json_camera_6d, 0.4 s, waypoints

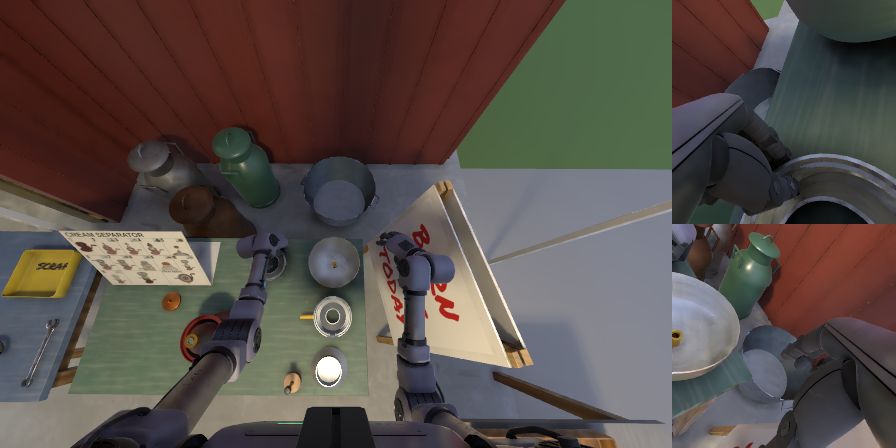R 189 108 786, 0 36 93, -50 -81 31, 96, tips 15 -12 123, 26 105 124, 5 106 125, -16 106 122, -40 102 103. L -240 124 983, -15 49 86, -69 57 -44, 0, tips 15 -39 124, 21 -53 125, 5 -52 125, -11 -40 64, -27 -38 59. Base. Head 0 69. Camera 987, 0 -36 -93
{"right": {"position": [0.189, 0.108, 0.786], "rotation": [-0.866, 0.466, -0.181, -0.500, -0.807, 0.315], "gripper": 0.096, "thumb": [0.015, -0.012, 0.123], "index": [0.026, 0.105, 0.124], "middle": [0.005, 0.106, 0.125], "ring": [-0.016, 0.106, 0.122], "little": [-0.040, 0.102, 0.103]}, "left": {"position": [-0.240, 0.124, 0.983], "rotation": [0.708, 0.659, -0.254, -0.691, 0.573, -0.441], "gripper": 0.000, "thumb": [0.015, -0.039, 0.124], "index": [0.021, -0.053, 0.125], "middle": [0.005, -0.052, 0.125], "ring": [-0.011, -0.040, 0.064], "little": [-0.027, -0.038, 0.059]}, "base": [0.000, 0.000, 0.000], "head": [0.000, 1.200]}

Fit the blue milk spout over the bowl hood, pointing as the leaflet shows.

{"right": {"position": [0.189, 0.107, 0.785], "rotation": [-0.868, 0.461, -0.183, -0.496, -0.808, 0.317], "gripper": 0.096, "thumb": [0.015, -0.012, 0.123], "index": [0.026, 0.105, 0.124], "middle": [0.005, 0.106, 0.125], "ring": [-0.016, 0.106, 0.122], "little": [-0.040, 0.102, 0.103]}, "left": {"position": [-0.238, 0.120, 0.984], "rotation": [0.701, 0.665, -0.256, -0.698, 0.566, -0.440], "gripper": 0.000, "thumb": [0.021, -0.077, 0.101], "index": [0.019, -0.034, 0.115], "middle": [0.005, -0.033, 0.112], "ring": [-0.011, -0.040, 0.060], "little": [-0.027, -0.038, 0.055]}, "base": [-0.001, 0.000, 0.000], "head": [-0.002, 1.200]}
